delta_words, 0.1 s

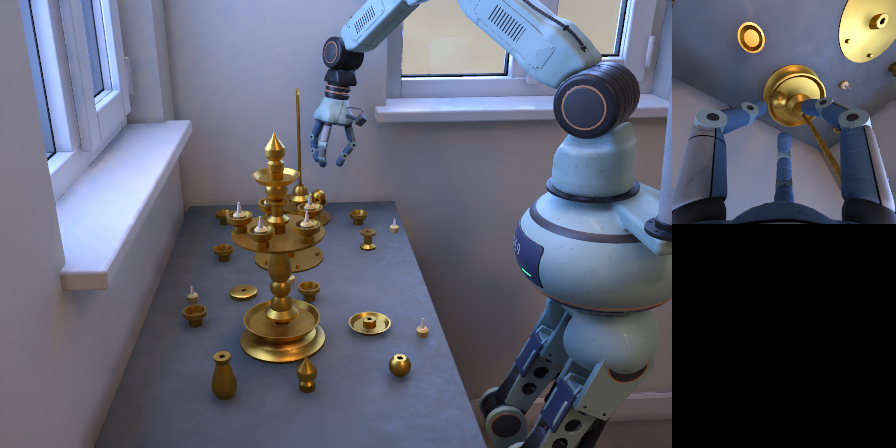R -24 494 1567, -16 98 -11, -96 -18 -23, 46, tips 0 -31 147, 27 16 146, -27 16 146. Base. Camera 648, 0 39 92, 100 1 0

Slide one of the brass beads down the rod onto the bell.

R left 12 down 39 away 8 tipaway 1 ccw 6 tipleft 1 close 1i500500500m500500500 B500500500
